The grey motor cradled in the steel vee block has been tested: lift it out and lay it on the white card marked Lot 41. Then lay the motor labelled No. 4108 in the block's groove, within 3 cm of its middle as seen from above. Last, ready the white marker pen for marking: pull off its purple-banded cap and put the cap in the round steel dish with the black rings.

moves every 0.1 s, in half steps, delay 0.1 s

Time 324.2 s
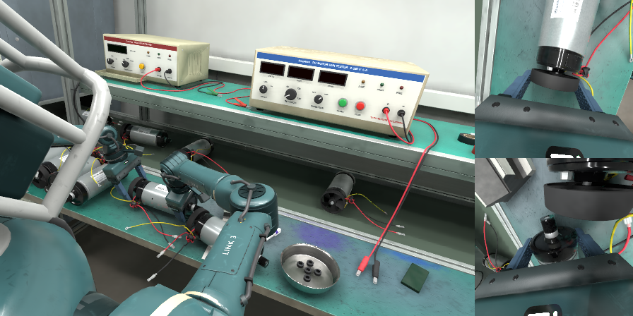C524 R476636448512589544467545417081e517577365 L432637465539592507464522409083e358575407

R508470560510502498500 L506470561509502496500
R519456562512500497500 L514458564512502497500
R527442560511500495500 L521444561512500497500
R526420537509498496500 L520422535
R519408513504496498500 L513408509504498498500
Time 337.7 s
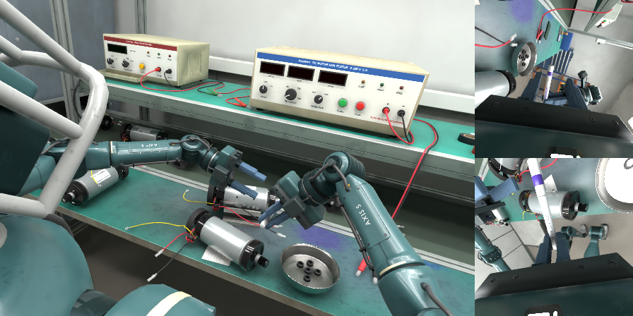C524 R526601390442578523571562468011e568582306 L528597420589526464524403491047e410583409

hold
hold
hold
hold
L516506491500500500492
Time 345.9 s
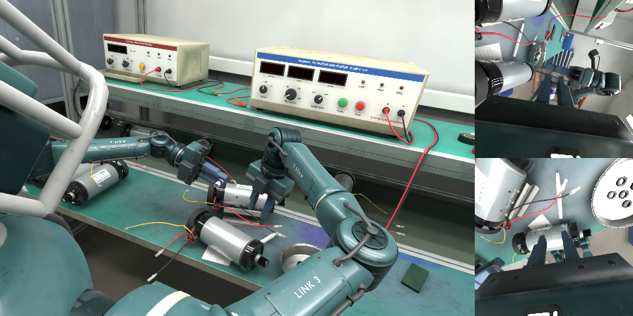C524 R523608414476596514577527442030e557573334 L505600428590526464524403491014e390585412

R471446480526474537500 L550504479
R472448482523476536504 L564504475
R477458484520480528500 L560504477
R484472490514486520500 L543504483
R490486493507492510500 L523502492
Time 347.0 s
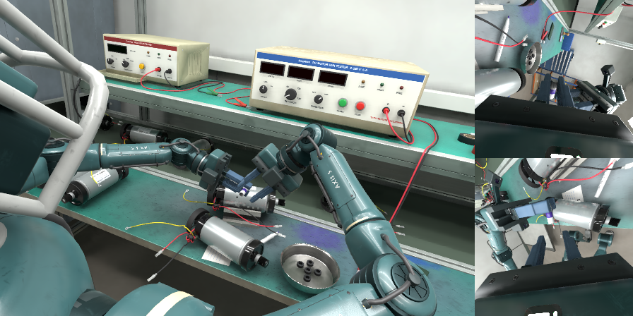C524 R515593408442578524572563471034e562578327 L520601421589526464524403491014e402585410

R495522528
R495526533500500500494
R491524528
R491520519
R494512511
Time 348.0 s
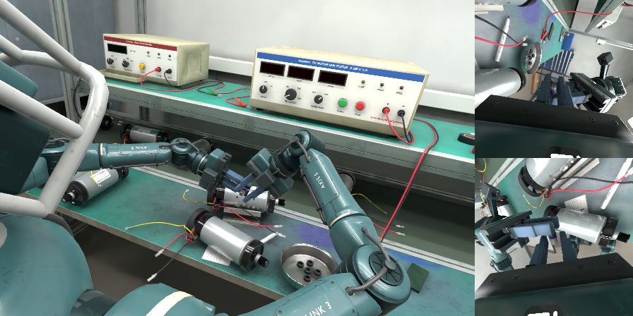C524 R513600417441577524572563471019e558581333 L520601421590526464524403491014e402585410

hold
hold
hold
L500500500500500500514
hold
hold
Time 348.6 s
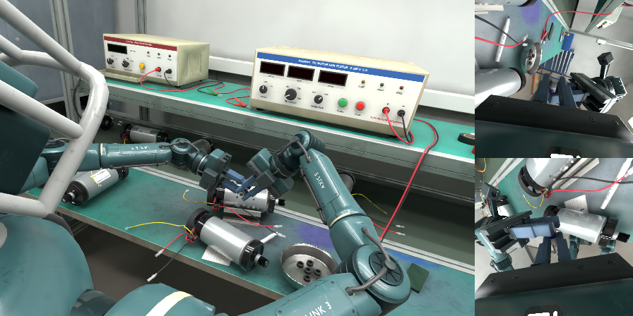C524 R513600417441577524572563471013e558581333 L520601421590526464525404491023e402585410

hold
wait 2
L484496507
R504500498499500498500 L465490514
R516504491498496490500 L445482523
R534508478496492482500 L429478528
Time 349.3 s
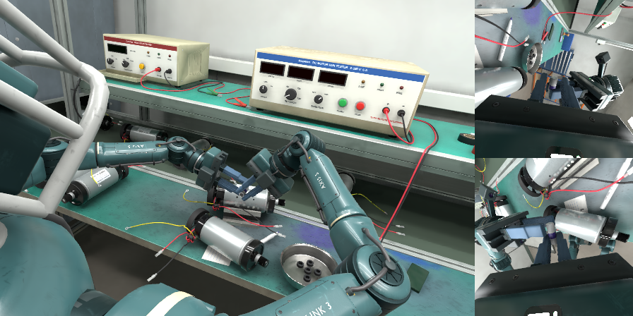C524 R513601416442578524573562471013e558580332 L515599423590526464525404491028e396584411

R558514463491486471500 L422476531
R576518454488482459500e508468483 L427478529
R587520449488480455500 L445484523
R588522447487478453500 L465490514
R591532448487478453500 L483496506
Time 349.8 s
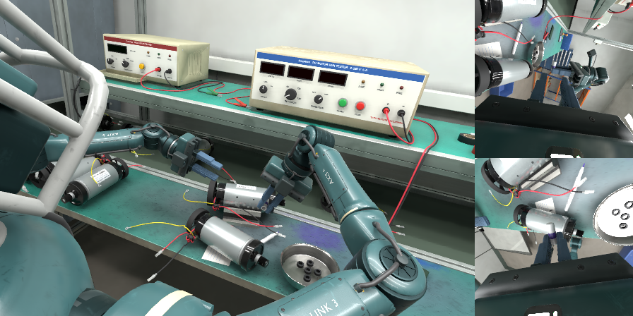C524 R530604407465593512591536479013e560575329 L498594431590526464524403491028e384582412

R587544449488480455500 L495498502
R572562461491486467500
R551574472493490479500
R528566485
R513548494500498496500
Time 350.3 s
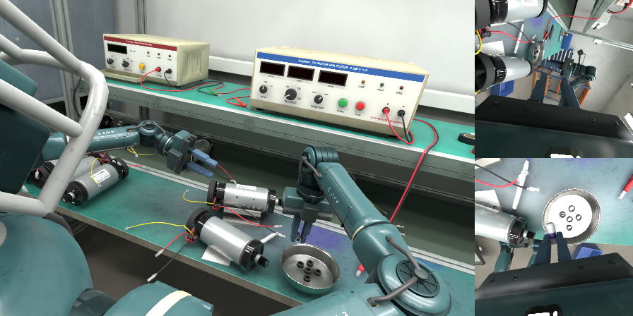C524 R550619396498600500600502492013e564576322 L496593431590526464525404491028e382582412

R504524498 L500500500
hold
R500500500
hold
R500502500
R497514499
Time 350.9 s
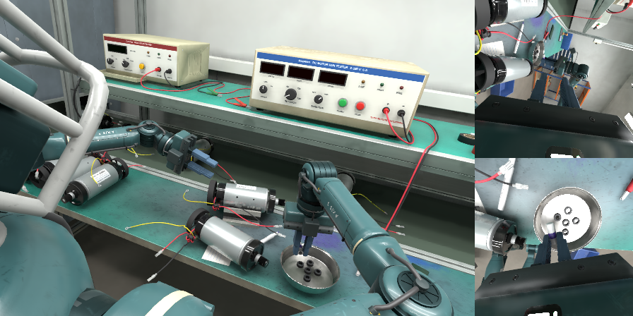C524 R552625395500600500600500493013e564578321 L496593431589526464525404491028e382582412

R497530497
R497544497
R497548497
R497540499
R499530498
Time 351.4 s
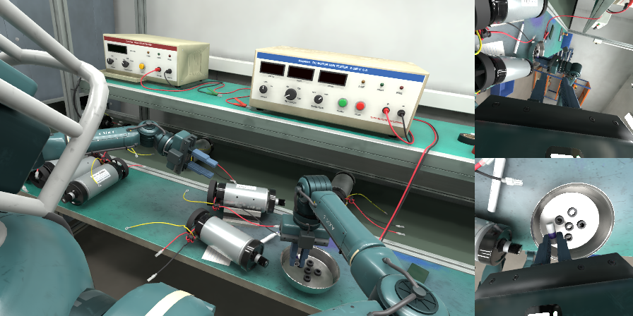C524 R551636394500600500600500493013e564583320 L496594431589526464525404491028e382582412

R500526500
R500522500
R500512500
hold
R500500500
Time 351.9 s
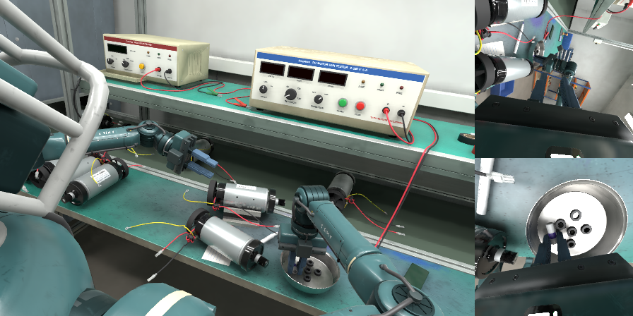C524 R551640394500600500600500493013e564584320 L496593431589526464525404491028e382582412

hold
R500500500500500500514
R500500500500500500508
hold
hold
R500496500
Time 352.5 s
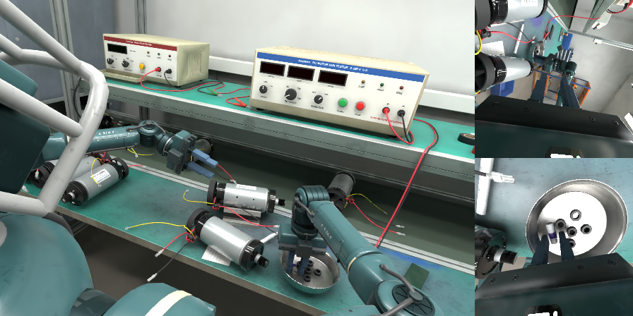C524 R551640394500600501600500493021e564584320 L496594431589526464525404491028e382582412

R500484500
R500466500
R500444500
R498428501e502466504
R498414501
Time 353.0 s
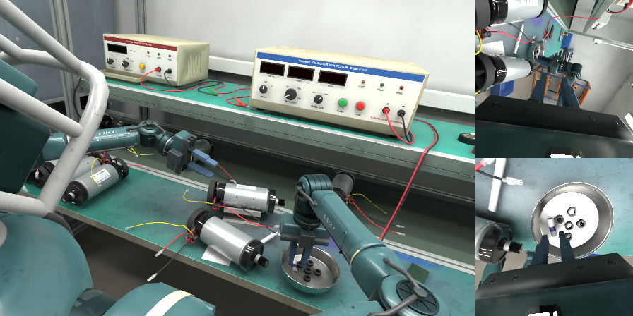C524 R551629394500600501600500493021e565580320 L496593431589526464525404491028e382582412

R500410500
R500416500
R500424500
R500444500
R501462502
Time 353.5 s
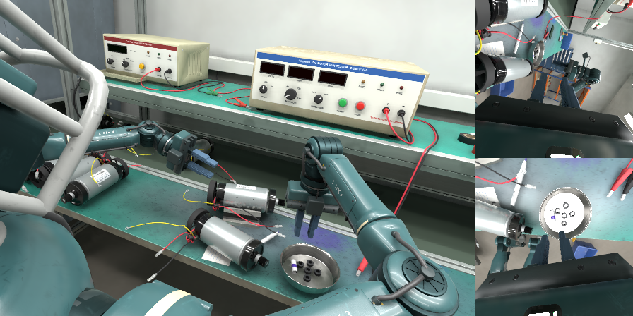C524 R551607394500600501600500493021e563571322 L496593431589526464525404491028e382582412

R501482502
R500494500
hold
hold
hold
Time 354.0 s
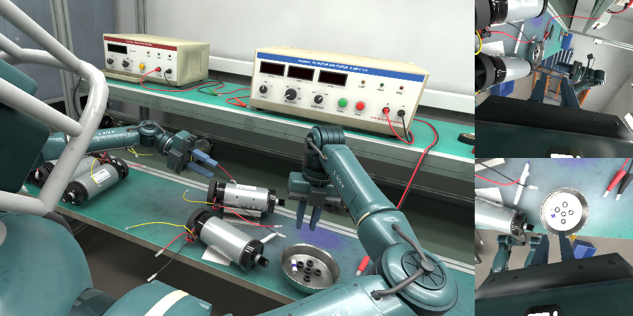C524 R551605394500600500600500493021e563570322 L496594431589526464525404491028e382582412

hold
hold
hold
hold
hold
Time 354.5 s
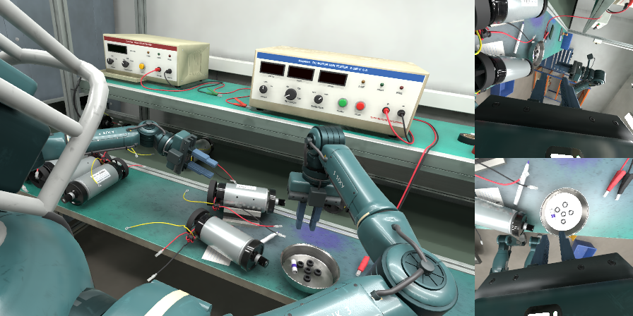C524 R551605394500600500600500493021e563570322 L496593431589526464525404491028e382582412

done
